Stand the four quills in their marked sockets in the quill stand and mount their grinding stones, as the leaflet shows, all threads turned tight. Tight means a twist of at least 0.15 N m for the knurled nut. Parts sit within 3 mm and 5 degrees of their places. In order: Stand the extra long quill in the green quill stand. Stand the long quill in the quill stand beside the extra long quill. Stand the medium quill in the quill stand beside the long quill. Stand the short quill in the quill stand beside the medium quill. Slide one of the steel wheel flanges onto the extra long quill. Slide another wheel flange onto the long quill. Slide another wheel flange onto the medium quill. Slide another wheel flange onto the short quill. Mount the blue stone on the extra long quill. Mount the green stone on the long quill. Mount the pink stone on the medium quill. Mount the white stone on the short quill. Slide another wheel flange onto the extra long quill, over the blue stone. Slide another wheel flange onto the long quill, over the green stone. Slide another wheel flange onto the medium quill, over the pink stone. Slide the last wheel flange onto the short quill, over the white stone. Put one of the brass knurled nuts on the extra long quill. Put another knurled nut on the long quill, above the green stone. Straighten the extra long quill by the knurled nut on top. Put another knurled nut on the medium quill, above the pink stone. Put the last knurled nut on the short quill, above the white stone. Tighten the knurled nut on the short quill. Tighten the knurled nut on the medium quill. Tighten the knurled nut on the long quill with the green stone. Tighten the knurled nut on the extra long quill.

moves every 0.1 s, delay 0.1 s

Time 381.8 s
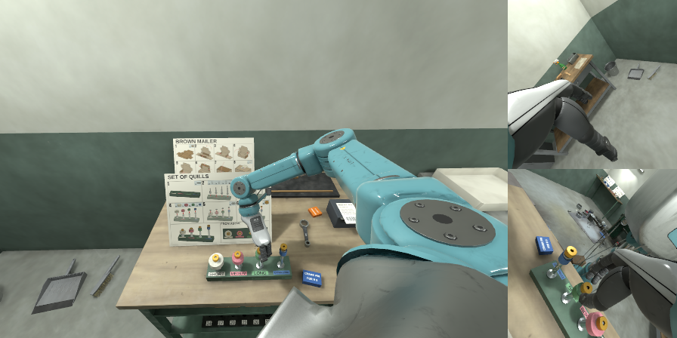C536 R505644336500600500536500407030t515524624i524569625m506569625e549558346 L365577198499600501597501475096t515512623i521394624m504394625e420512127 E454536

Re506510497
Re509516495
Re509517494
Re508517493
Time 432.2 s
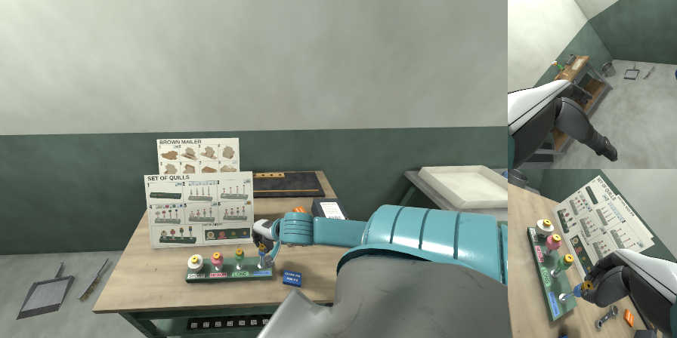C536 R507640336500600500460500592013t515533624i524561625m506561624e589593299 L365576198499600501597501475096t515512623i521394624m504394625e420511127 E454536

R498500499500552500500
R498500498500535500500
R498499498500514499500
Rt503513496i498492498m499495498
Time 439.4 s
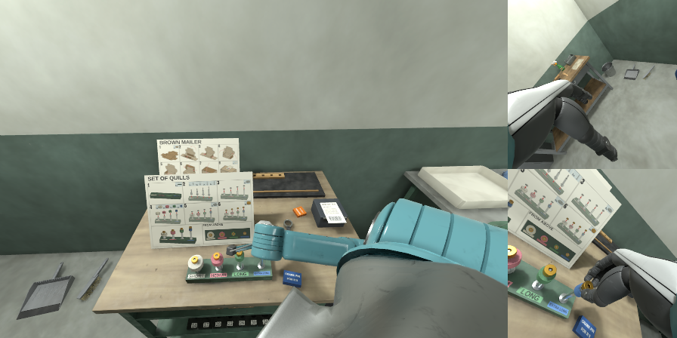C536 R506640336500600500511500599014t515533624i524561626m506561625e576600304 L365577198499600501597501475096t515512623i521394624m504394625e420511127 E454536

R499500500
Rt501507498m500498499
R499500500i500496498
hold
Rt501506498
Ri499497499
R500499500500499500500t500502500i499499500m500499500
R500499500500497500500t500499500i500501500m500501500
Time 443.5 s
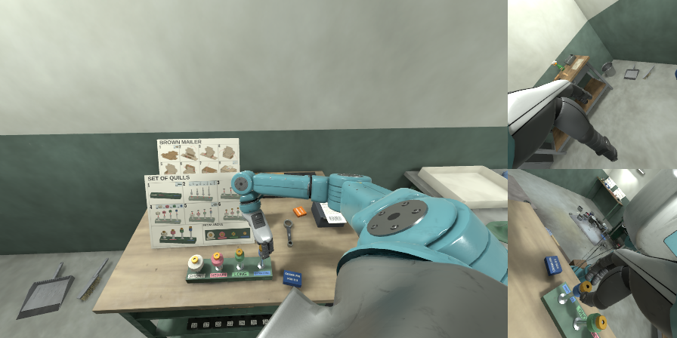C536 R506640335500600500537500407024t515527624i524567625m507566626e558580335 L365576198499600501597501475096t515512623i521394624m504394625e420511127 E454536

hold
hold
R500501500t500504500i500496500m500495500
R500501500500501500500t500505500i500495500m500494500
R500500500500503500500i500495500
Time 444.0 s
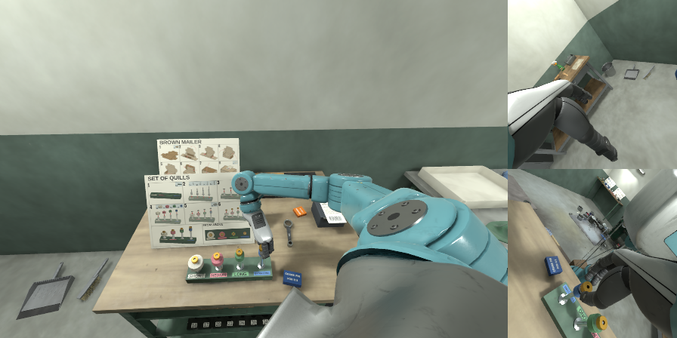C536 R506640336500600500537500407018t515530624i524564625m507563626e558580335 L365576198499600501597501475096t515512623i521394624m504394625e420511127 E454536

R500500500500507500500i499499500m500498499
R500500500500524500500t501507498i499497499m500497498
R500500500500543500500t502512496i499496498m499495497
R501500500500553500500t502513496i499495498
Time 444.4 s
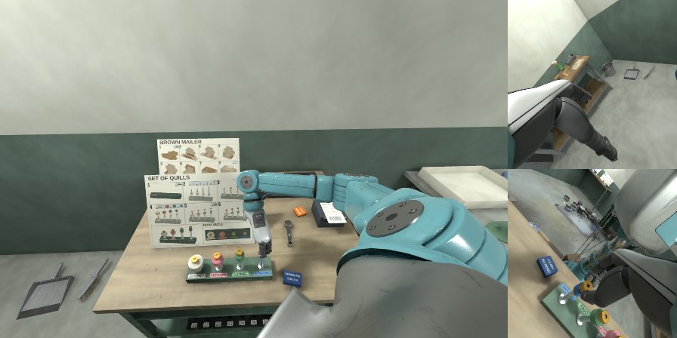C536 R506640335500600500513500401015t514531624i524562625m507561625e561579335 L365577198499600501597501475096t515512623i521394624m504394625e420511127 E454536

R501500500500554500500t502513496i499493498m499494498e543478492
R500499500500554501500t502514496i499492498m500493498
R500499500500555501500t503515495i499491497
R500500500500555500500t503516495i498490497m500494498
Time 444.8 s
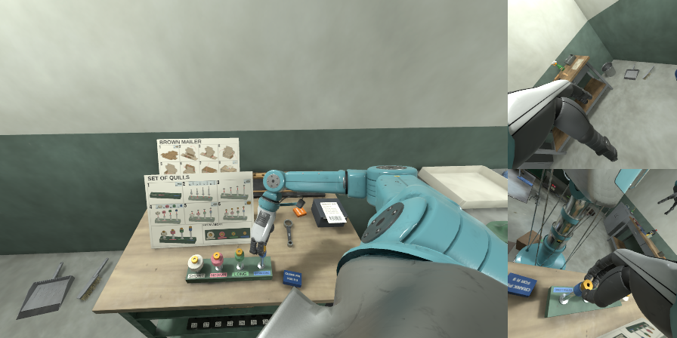C536 R506640335501600500431501428012t514534624i524562625m506559624e582567330 L365576198499600501597501475096t515512623i521394624m504394625e420511127 E454536

R500500500500553500500t503515495
R500499500500542501500m500495498
R500499499500530501500t502514496
R500500500500524501500t502513496i498491497m500496498
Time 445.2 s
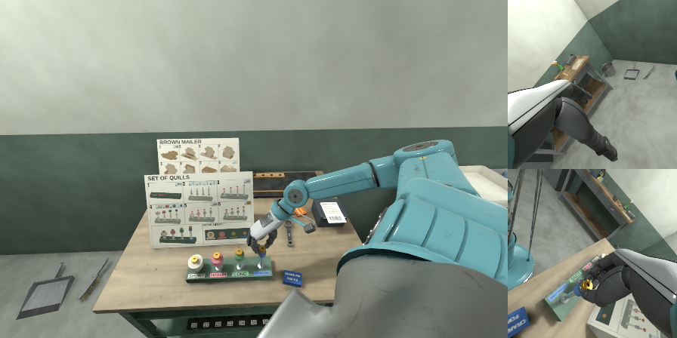C536 R506640336501600500402501482012t514533624i524562625m506558624e588554329 L365576198499600501597501475096t515512623i521394624m504394625e420511127 E454536

R500500499500523501500t502512497i498492498m500497499
R500500499500523500500t502511497i499493498
R500500499500523500500t502510497m500498499
R499500500500524500500t502509497i499494498m500498499e503505496
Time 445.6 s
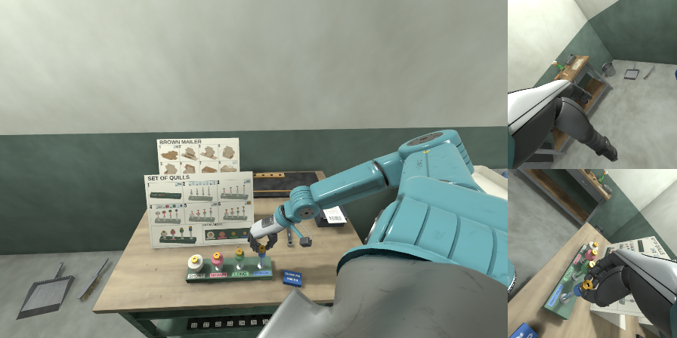C536 R506640335501600500401501511012t514533624i524562625m506559625e589551329 L365576198499600501597501475096t515512623i521394624m504394625e420511127 E454536

R499500500500525500500t502508498e506513492
R500500500500526501500t502507498e509520487
R500500501501534501500t503508497
R500500501501546500500
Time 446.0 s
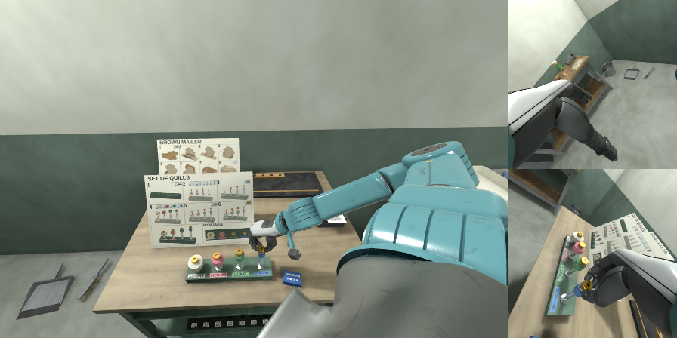C536 R506640335500600500415500553013t514533624i524562625m506559625e593560324 L365577198499600501597501475096t515512623i521394624m504394625e420511127 E454536

R500500501500553500500t503510497i498493498
R500500500500554500500t502513497i498492498m500496499
R499500499500554499500t502516495i498490497m500495498
R498499498500553499500t502515495e450565468
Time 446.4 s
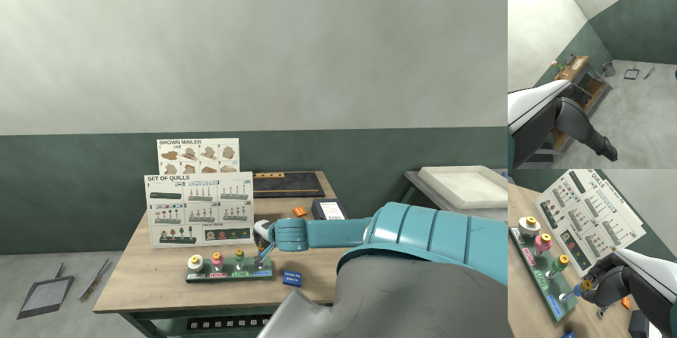C536 R507640336500600500478500598012t514534624i524562625m506559625e586592306 L365576198499600501597501475096t515512623i521394624m504394625e420511127 E454536

R497500498500536499500t503513496i498491497m500496498
R497500498500515499500t503511497i498492498m500497499
Rt503510497
Rt502509498i499493498
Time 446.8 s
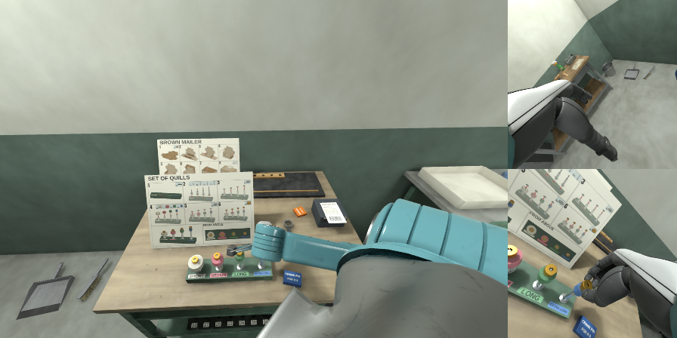C536 R506640335500600500511500599012t514533624i524563626m506559625e576602301 L365577198499600501597501475096t515512623i521394624m504394625e420511127 E454536

R499500500t502508498m500498500
Rt502507498m500499500
Rt502507498i499494498
R499500501t501505499i499495499m501500500
hold
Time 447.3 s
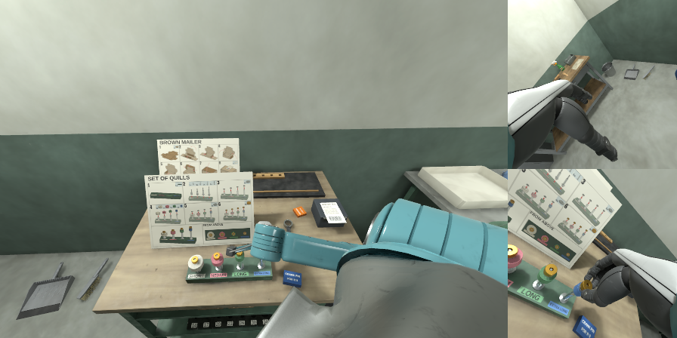C536 R506640335501600500511500599013t515532624i524562625m506559625e575602301 L365577198499600501597501475096t515512623i521394624m504394625e420511127 E454536

Rt501505499
Rt501504499i499496499
Rt501503499i499497499
R500500500t501502499i499498499
R500500500500499500500t500501500i500499500
R500500500500496500500t500499500i500501500m500501500
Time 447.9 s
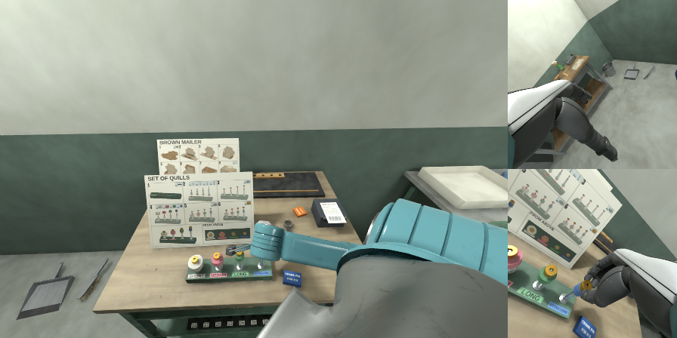C536 R506640336501600500510500599015t515531624i524563626m507559625e575602301 L365577198499600501597501475096t515512623i521394624m504394625e420511127 E454536

R500500500500491501500t500499500i500501500m500502500
R500500500500482501500t500498500i500502500m500503500
R501500500500466500500t500497500i500503500m500503500
R501500500500453500500t500496500i500504500m500504500e541441532
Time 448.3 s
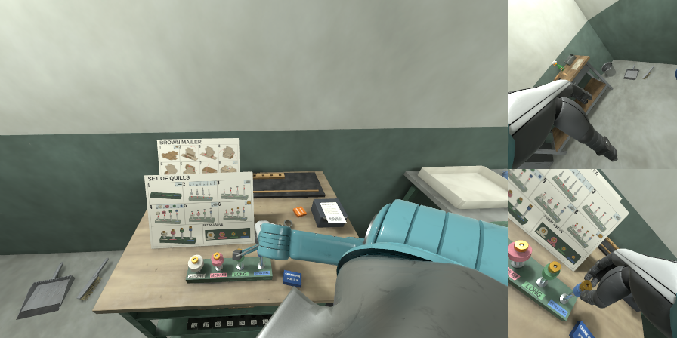C536 R506640336500600500481500598020t515529624i524565626m507562625e584594305 L365577198499600501597501475096t515512623i521394624m504394625e420511127 E454536

R500500500500448500500t500498500m500504500
R499500500499447500500
R499499499499446501500m500502500
R500499499499451501500i500499500
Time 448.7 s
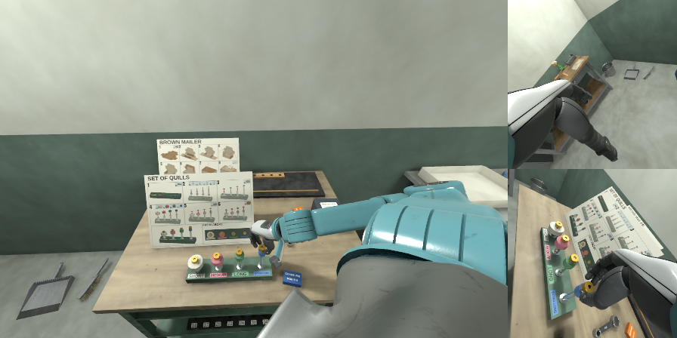C536 R506640335501600500424501565025t515527624i524568626m507566625e593571317 L365576198499600501597501475096t515512623i521394624m504394625e420511127 E454536

R500499500499463501500
R500499502499472500500
R501500502500476500500
R500500501500477501500
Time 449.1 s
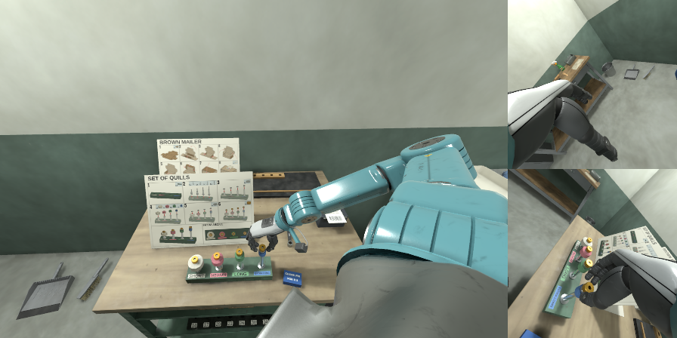C536 R506640335501600500402501518025t515527624i524567626m507566625e590553328 L365576198499600501597501475096t515512623i521394624m504394625e420511127 E454536

R500500501500476500500
R500500500500475500500
R500500499500475500500
R499500499499474500500
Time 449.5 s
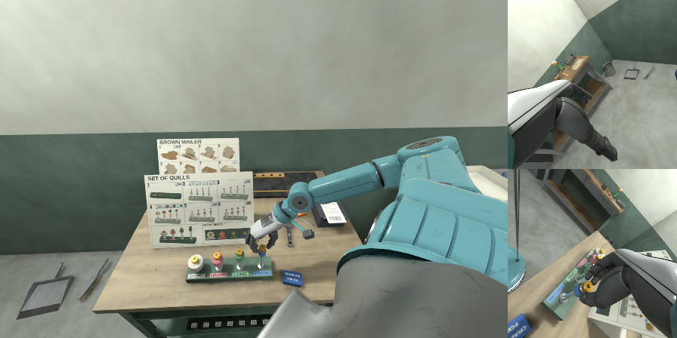C536 R506640336501600500402501479025t515527624i524567626m507566625e589555329 L365576198499600501597501475096t515512623i521394624m504394625e420511127 E454536

R499500499499467500500
R500500499500457500500
R500500500500449501500
R500500500500447500500
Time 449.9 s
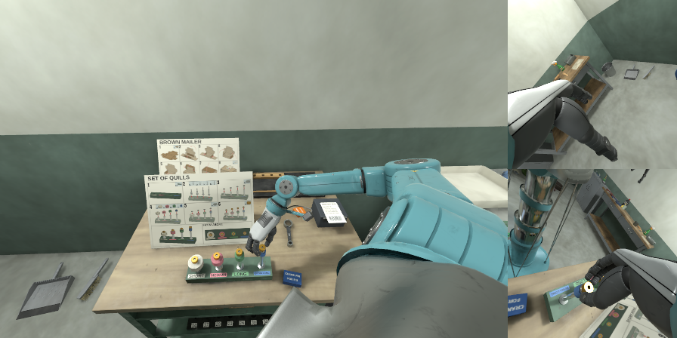C536 R506640336500600500424500435025t515527624i524567626m507566625e585565329 L365576198499600501597501475096t515512623i521394624m504394625e420511127 E454536

R500500500500447499500
R500500500501447499500e457517514
R500500500501446499500
R500500501501447499500
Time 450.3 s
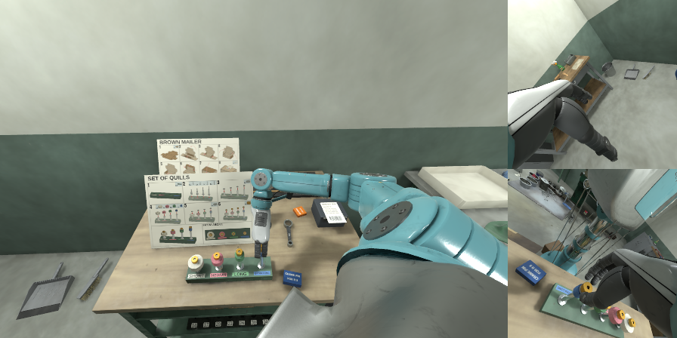C536 R506640335499600499492499400025t515527624i524567626m507566625e569577332 L365576198499600501597501475096t515512623i521394624m504394625e420511127 E454536

R500500501501460499500e472502508
R500500501501481499500
R501501501
hold
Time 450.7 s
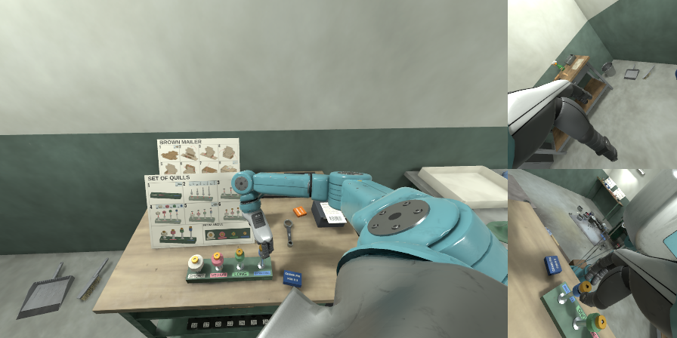C536 R506640336500600500538500407025t515527624i524567626m507566625e558579336 L365576198499600501597501475096t515512623i521394624m504394625e420511127 E454536

hold
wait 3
R501500500
hold
hold
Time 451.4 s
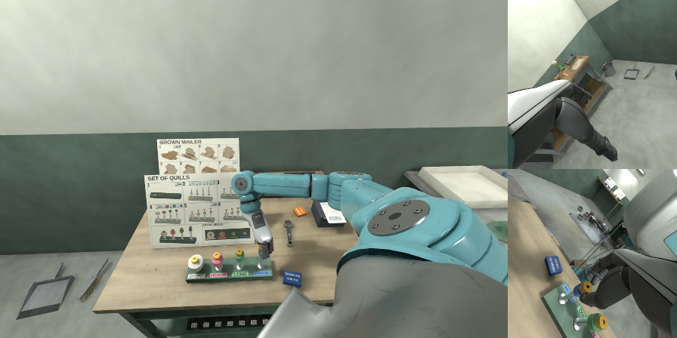C536 R506640336500600500537500407025t515527624i524567626m507566625e558579336 L365576198499600501597501475096t515512623i521394624m504394625e420511127 E454536

Rt501501500i500498500m500499500
Rt501505500i500493500m500495500
R500500500500501500500t500505500
R500500500500503500500t500505500m500496500
R500500500500507500500t500504499i499497499m499498499
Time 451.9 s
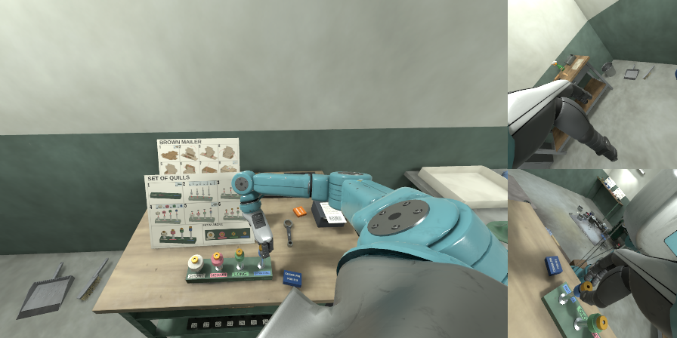C536 R506640336500600500537500407017t515530625i524562626m507563625e558579336 L365576198499600501597501475096t515512623i521394624m504394625e420511127 E454536

R500501499500524500500t501509497i499495498m499497498
R500501499500543500500t501509497i499494498m500497498
R501500500500553500500
R501500500500554501500t502511497i498494498m500496499
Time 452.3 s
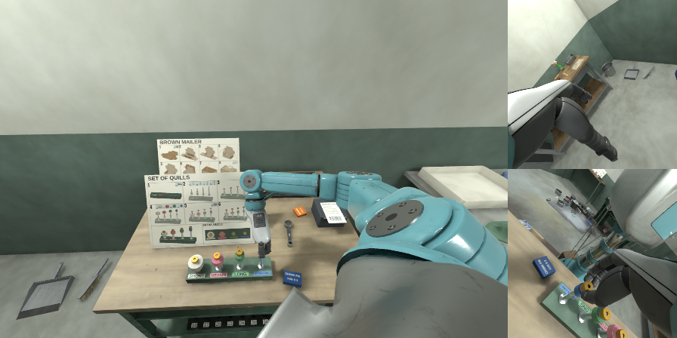C536 R506640335501600500493500400014t514532624i525560626m506561624e569576333 L365576198499600501597501475096t515512623i521394624m504394625e420511127 E454536

R500500500500554501500t503513496i498492497m499495498
R500500500500555501500
R500500500500555500500t503514496i498492497m500494498e532457495
R500500501500552500500
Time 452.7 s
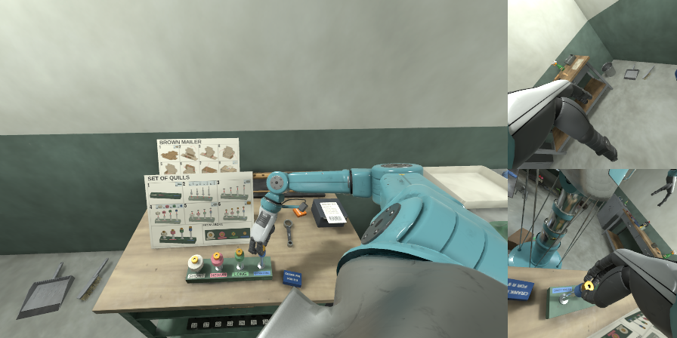C536 R506640336501600501431501428013t514532624i524560625m506560624e581567330 L365576198499600501597501475096t515512623i521394624m504394625e420511127 E454536

R500500500500541501500
R500499499500529502500
R500500499500523501500
R500500500500522500500
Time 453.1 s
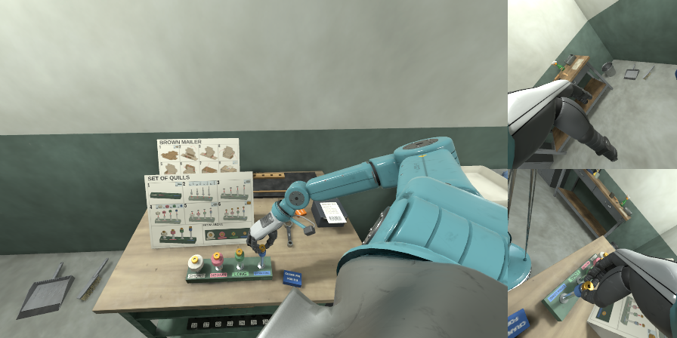C536 R506640336501600500401501485013t514532624i524560625m506560625e588552330 L365576198499600501597501475096t515512623i521394624m504394625e420511127 E454536

R500500499500522500500t503510497i499494498m500497499
R500500499499523501500t503508498i499495499m500498499
R499500499499524501500
R499500500500524500500e505508495
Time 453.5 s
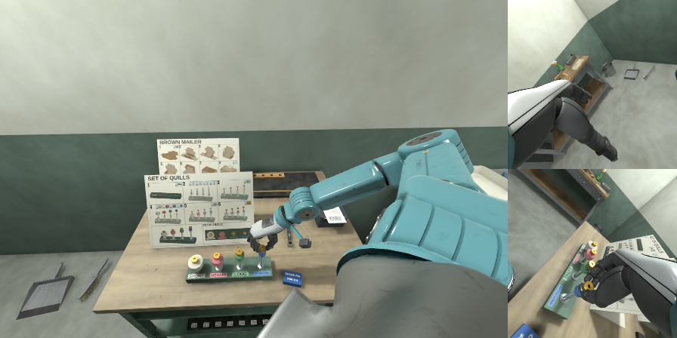C536 R506640335500600499402500518014t515532624i524561626m506561625e589551329 L365576198499600501597501475096t515512623i521394624m504394625e420511127 E454536

R499500500501524500500i499494498
R500500500500531500500t502509498i499493498m500497499e509528485
R500500501500543500500t502510497
R501500501500551500500
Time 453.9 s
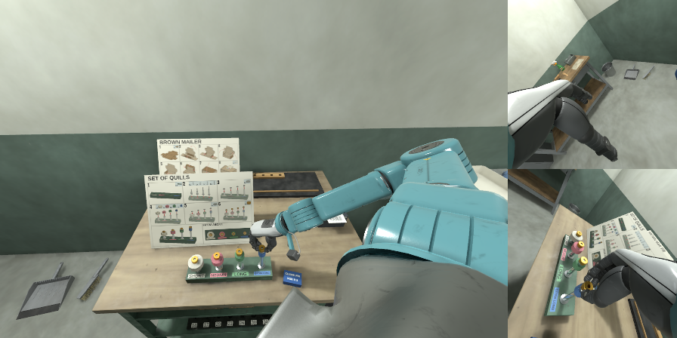C536 R506640335500600500417500556014t515532624i524560626m506560625e593563323 L365576198499600501597501475096t515512623i521394624m504394625e420511127 E454536

R500500501501554500500
R499500500500555500500e470579461
R499500499500555499500t502509498
R498500498500542499500
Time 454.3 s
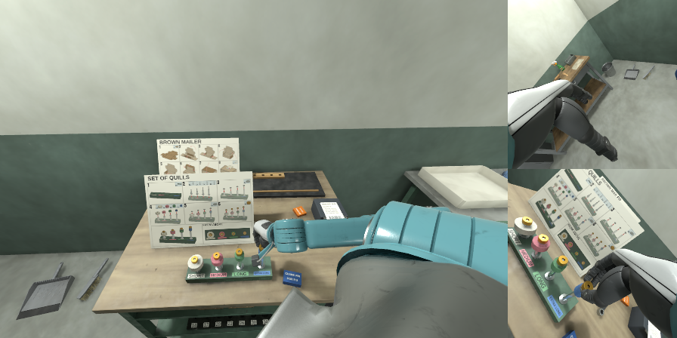C536 R507640336499600500482500598014t515532624i524560626m506561625e582594307 L365576198499600501597501475096t515512623i521394624m504394625e420511127 E454536

R498500497500520499500t502508498
R499500499500505499500i499494498
Rt503507498i499495498m500498499
hold
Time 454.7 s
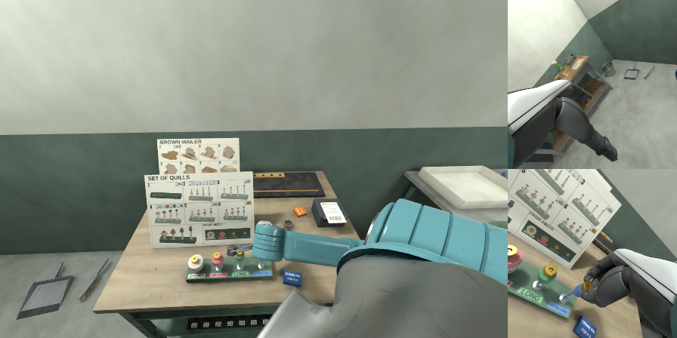C536 R506640336500600500511500599014t515532624i525560626m506561625e576600303 L365576198499600501597501475096t515512623i521394624m504394625e420511127 E454536

hold
R499500500500499500500t501503499i499497499m500499500
R499500500500497500500t499500500i500499500m500500501
R500500500500493500500t500499500i500501500m500501500
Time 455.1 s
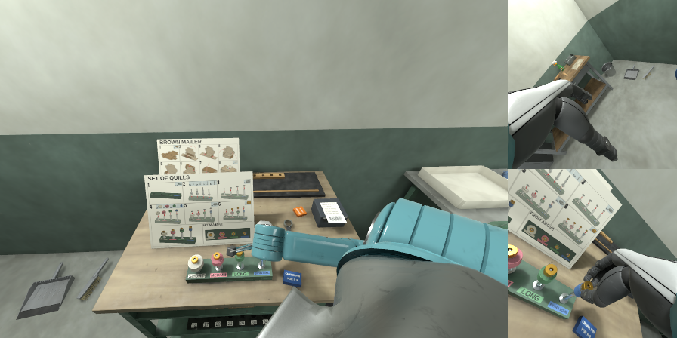C536 R506640336500600500510500600015t515531624i525561625m506561625e577600304 L365576198499600501597501475096t515512623i521394624m504394625e420511127 E454536

R500500500499486500500t500499500i500502500m500502500
R500500500500471500500t500498500i500502500m500503500e529465518
R500500500500456500500t500497500i500503500m500503500
R501500500500448500500t500497500i500503500m500503500
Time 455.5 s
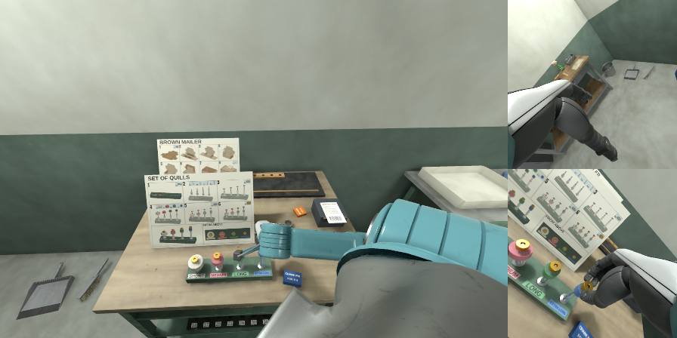C536 R506640336501600501478500598019t515529624i525563626m506563625e587587311 L365577198499600501597501475096t515512623i521394624m504394625e420511127 E454536

R500500500499447501500t500499500i500504500
R499500499499447501500i499502500
R499499499499448500500
R500499500499458500500
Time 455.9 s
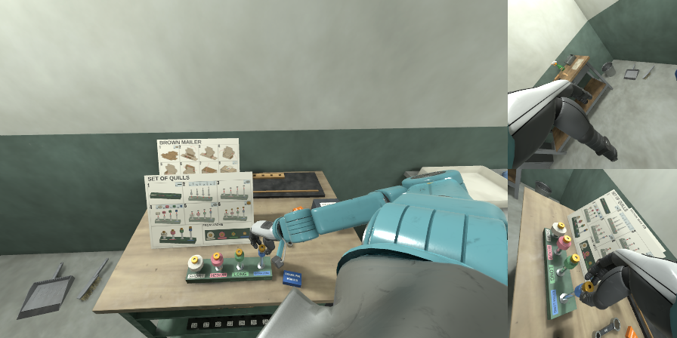C536 R506641335501600500416501554024t515527624i524567626m506566625e592558325 L365577198499600501597501475096t515512623i521394624m504394625e420511127 E454536

R501499502499470501500
R501500501499476501500
R500499501500478501500
R500499501500477500500
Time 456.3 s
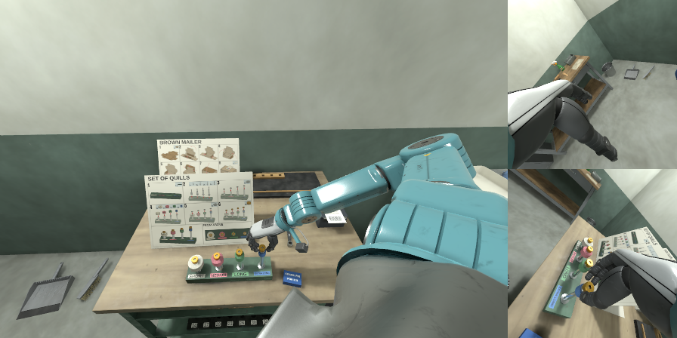C536 R506641335500600500401500512024t515527624i524567626m506566625e589552329 L365577198499600501597501475096t515512623i521394624m504394625e420511127 E454536

R500500500500476500500
R499500499500475500500
R500500499500475500500
R500500499500472500500
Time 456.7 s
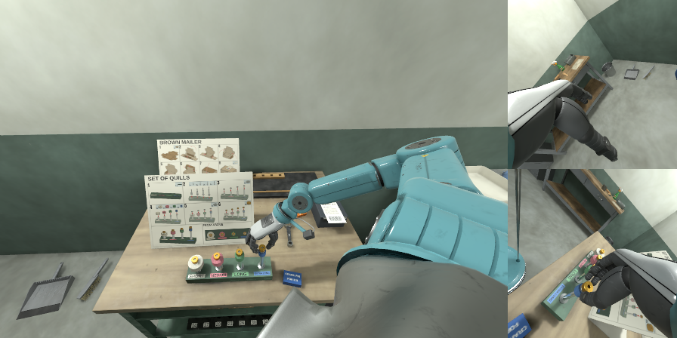C536 R506640336501600500403501478024t515527624i524567626m506566625e588556329 L365577198499600501597501475096t515512623i521394624m504394625e420511127 E454536

R499500500500463500500
R499500500500453500500
R500500500499447500500
R500500500500446500500
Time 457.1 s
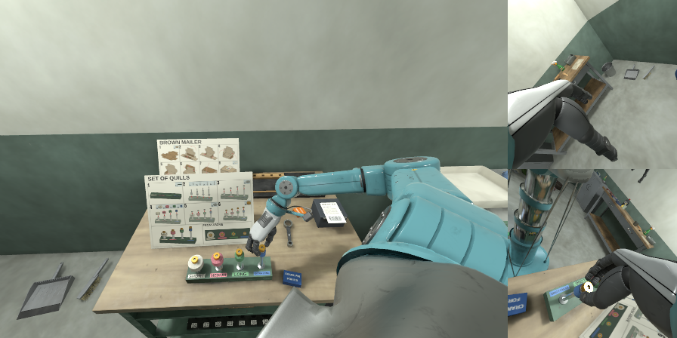C536 R506640336500600500431500428024t515528624i524567626m506566625e580571330 L365577198499600501597501475096t515512623i521394624m504394625e420511127 E454536

R500500500500447500500
R500501500501447499500e458515513
R500501500501447499500
R500500501501452499500
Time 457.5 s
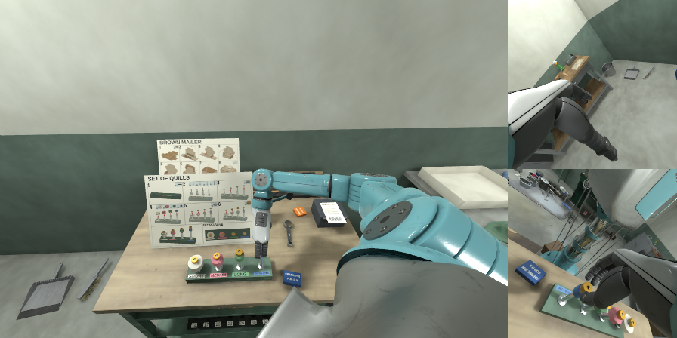C536 R506640335499600499492499400024t515527624i524567626m506566625e567578333 L365577198499600501597501475096t515512623i521394624m504394625e420511127 E454536

R500500501501470499500
hold
hold
hold
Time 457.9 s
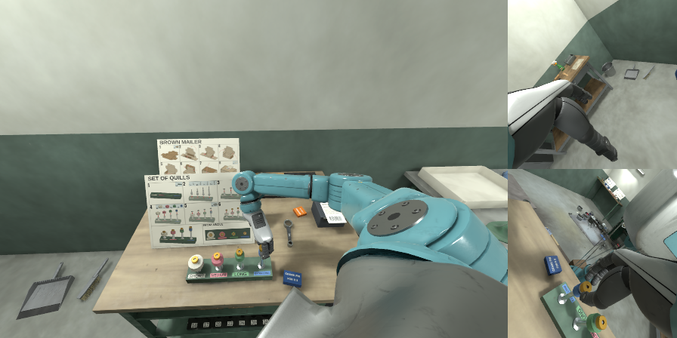C536 R506640336500600499537500407024t515527624i524567626m506566625e558580335 L365576198499600501597501475096t515512623i521394624m504394625e420511127 E454536

Rt500504500i500496500m500497500
R500500500500501500500t500505500i500494500m500495500
R500500500500503500500t500505500m500495500
R500500500500507500500t501505499i500497499m500498499
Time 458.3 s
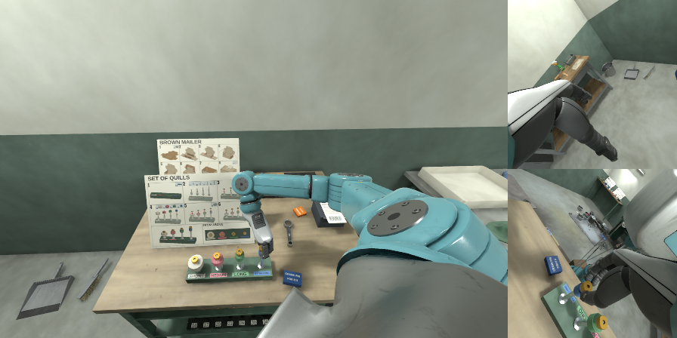C536 R506640336500600500536500407017t515530625i524563626m506562625e558580335 L365576198499600501597501475096t515512623i521394624m504394625e420511127 E454536

R500500500500524500500t501511497i499495498m500497498
R501501500500543500500t502517494i499493497m499494497
R501500500500553500500t502515495
R501500500500555500500t503515495i498492497m500493497
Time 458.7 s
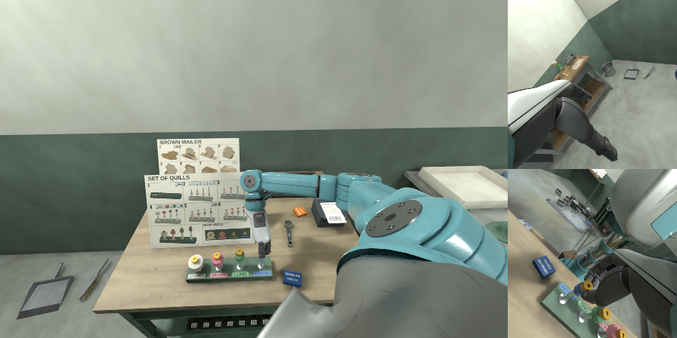C536 R506640336500600500503500400014t514533624i524562625m506562625e565578334 L365577198499600501597501475096t515512623i521394624m504394625e420511127 E454536

R500500500500554500500i498491497e542472491
R500500500500554500500
R500500500500555500500
R501500500500553501500t504515495
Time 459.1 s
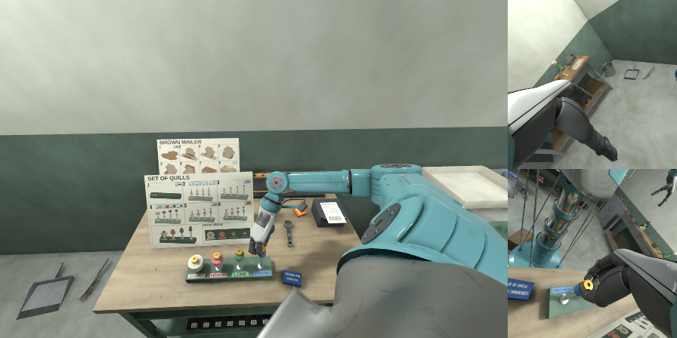C536 R506641336501600500424501435013t514534624i524562625m506561624e584564330 L365576198499600501597501475096t515512623i521394624m504394625e420511127 E454536

R500500500500542501500
R500500499500530501500
R500500499500524501500
R500500499500523500500
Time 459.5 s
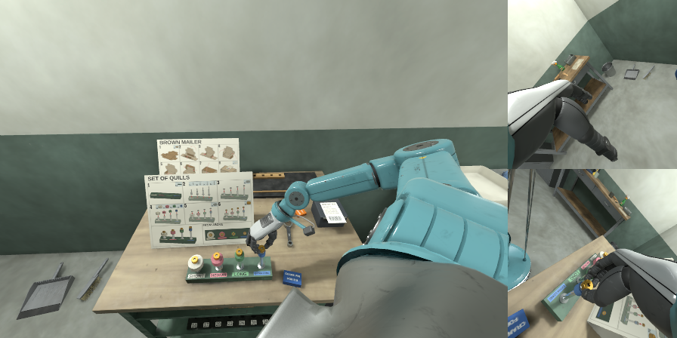C536 R506641336501600500402501482013t514534624i525562625m506561624e588554329 L365576198499600501597501475096t515512623i521394624m504394625e420511127 E454536

R500500499499523500500t503513495m500495498
R500500499499523500500t503511497i498492498m500496499
R499500499500524500500t503510497i498493498m500497499e506505495
R499500500500525501500t503512497i498492498m500496499
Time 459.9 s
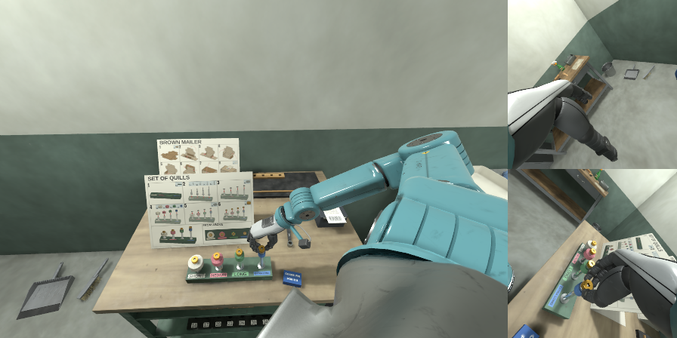C536 R506640335501600499402501519014t514533624i525562625m506561624e590552329 L365576198499600501597501475096t515512623i521394624m504394625e420511127 E454536

R500500501500526501500t503514496i498491497m500495498e509520487
R500500501501534500500t504515495i498490497m500494498
R500500501501546499500
R500500501500553500500t504514496i498491497m499495498
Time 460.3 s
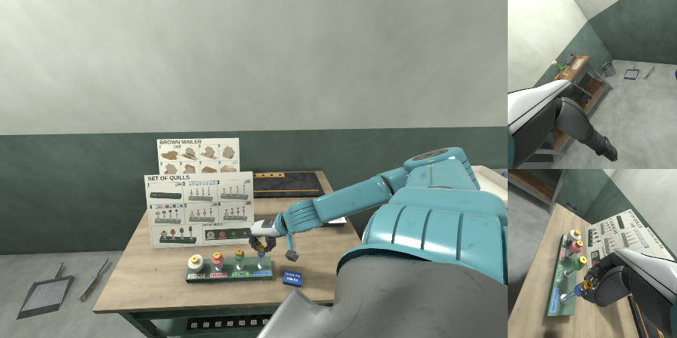C536 R506640335500600500420500560013t515534624i524562625m507561625e594568319 L365576198499600501597501475096t515512623i521394624m504394625e420511127 E454536

R500500500500555500500t503513496
R499500500500555499500t503512496e461574462
R498500499500553499500i498492497m500496498
R498500498500536499500
